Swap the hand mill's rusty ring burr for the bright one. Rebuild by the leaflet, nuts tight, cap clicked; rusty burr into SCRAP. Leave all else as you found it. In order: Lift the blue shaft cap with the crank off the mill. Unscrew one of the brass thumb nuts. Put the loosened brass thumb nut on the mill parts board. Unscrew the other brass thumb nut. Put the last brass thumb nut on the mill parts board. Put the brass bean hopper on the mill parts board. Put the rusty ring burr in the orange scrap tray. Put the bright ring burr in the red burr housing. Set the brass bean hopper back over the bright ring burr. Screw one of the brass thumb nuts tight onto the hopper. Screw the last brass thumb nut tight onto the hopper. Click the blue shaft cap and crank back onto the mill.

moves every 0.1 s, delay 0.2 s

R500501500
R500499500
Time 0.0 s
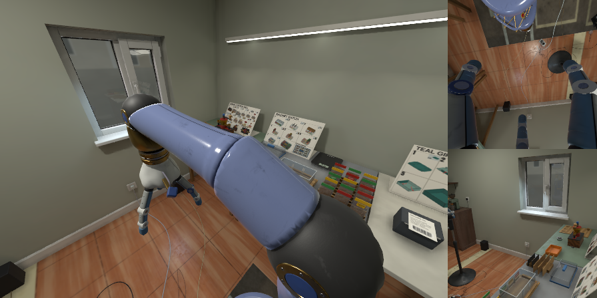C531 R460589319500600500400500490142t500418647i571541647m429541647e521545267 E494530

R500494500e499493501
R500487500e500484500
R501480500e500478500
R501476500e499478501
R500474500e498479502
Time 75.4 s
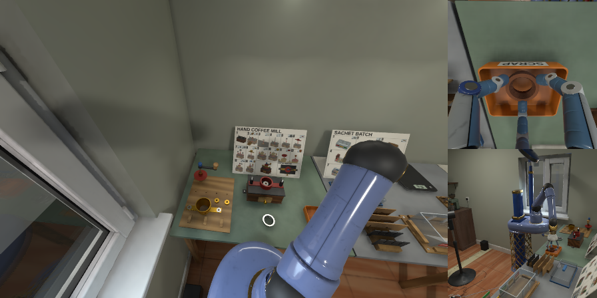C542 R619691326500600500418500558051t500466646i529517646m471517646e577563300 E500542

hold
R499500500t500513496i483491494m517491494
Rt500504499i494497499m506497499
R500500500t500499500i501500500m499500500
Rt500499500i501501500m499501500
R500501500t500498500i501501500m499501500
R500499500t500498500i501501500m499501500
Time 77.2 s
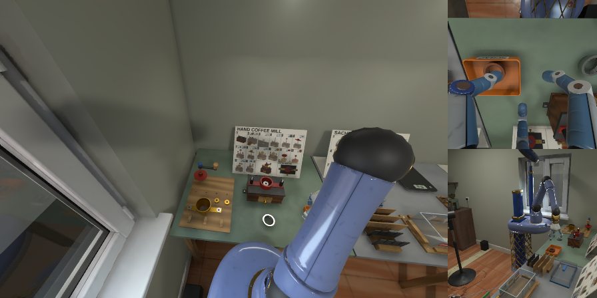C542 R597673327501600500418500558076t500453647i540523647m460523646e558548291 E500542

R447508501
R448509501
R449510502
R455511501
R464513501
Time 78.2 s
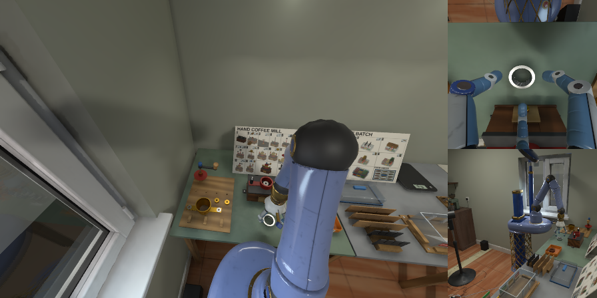C542 R553683328500600500419500559077t500453647i540523647m460523646e540547295 E500542

hold
hold
R501505500t500505500i496497500m504497500
R501511500
R501516500t500505500i496497500m504497500
R501518500t500506500i495498500m504498500
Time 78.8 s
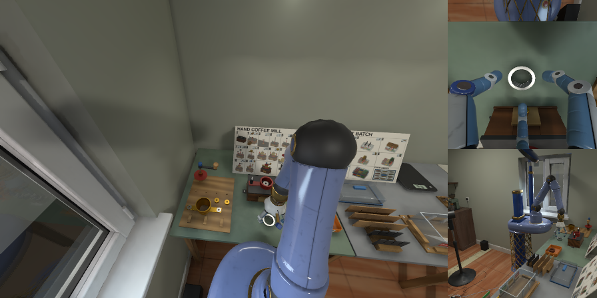C542 R553685328500600500419500559075t500454647i540523647m461523646e541548296 E500542

R500515500t500506500i495498500m504498500
R500510500t500506500i495498500m504498500
R500504500500500500500t500506500i495497500m504498500
Rt500506500i495497500m504497500
Rt500500499i495497500m504497500
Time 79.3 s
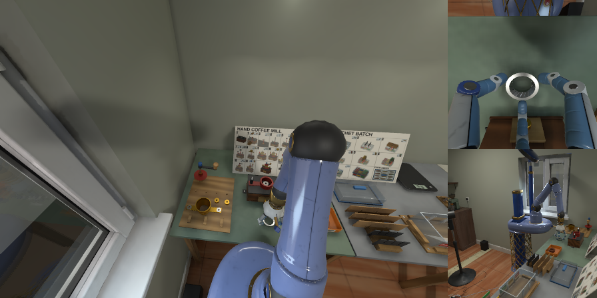C542 R553693328500600500419500559059t500463647i533519647m467519647e544552303 E500542

Rt500502499i499499499m500499500
Rt500509498i491494497m508495498
Rt500517495i483490493m517491494
Rt500521493i477486490m523487490
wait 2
R500497500
R500492500
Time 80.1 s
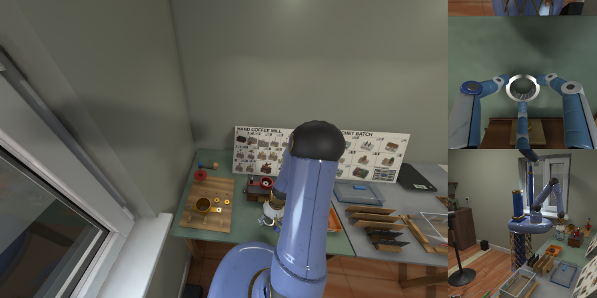C542 R553693328500600500419500559051t500467647i529518646m471518646e544553304 E500542

R500484501
R500475504
R501466512
R501461521
R501461528e488491483
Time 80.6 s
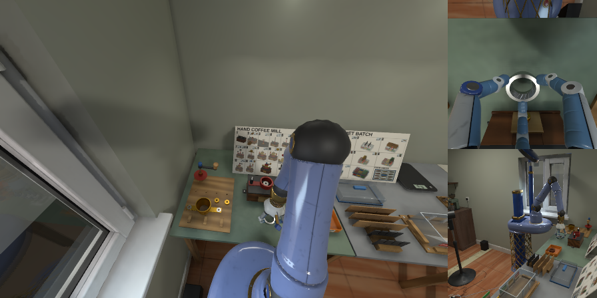C542 R553687329500600500419500559051t500467647i529517646m471518646e542549298 E500542

R501462533
R501464537
R502469539
R502478544
R502487547
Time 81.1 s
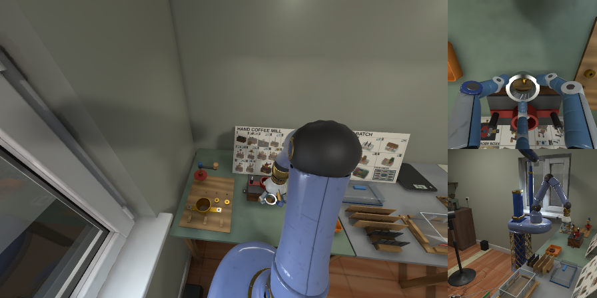C542 R554666344500600500419500559051t500467647i529517646m471518646e537544290 E500542

R502495544
R501501536
R501506522
R501509510
R500506502
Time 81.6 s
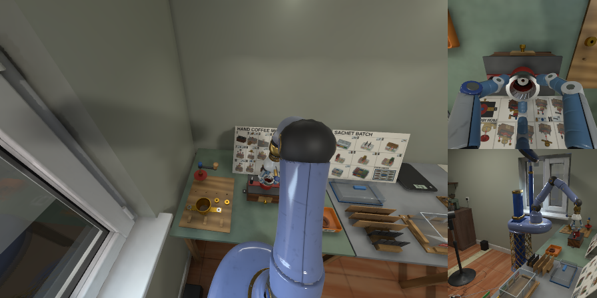C542 R555660366500600499419500559051t500467647i529517646m471518646e537551302 E500542

hold
R500499500
hold
hold
hold
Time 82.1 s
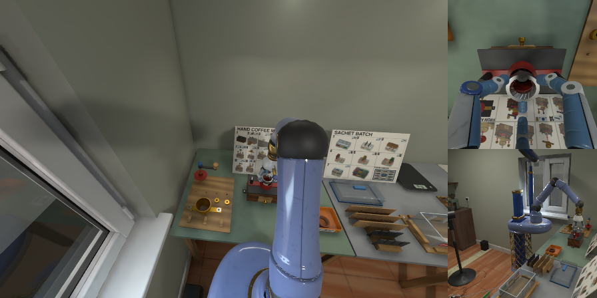C542 R555663369500600500419500559051t500467647i529517646m471518646e537553304 E500542

hold
R501501499
R501503499
R501504499
R501504499
R500505499
R500505500
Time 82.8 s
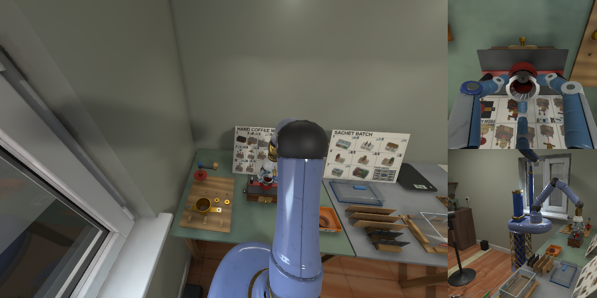C542 R555664369500600500419500559051t500467647i529517646m471518646e537553305 E500542

R500505500
R500505500
R500505500m521486491
hold
R500499500
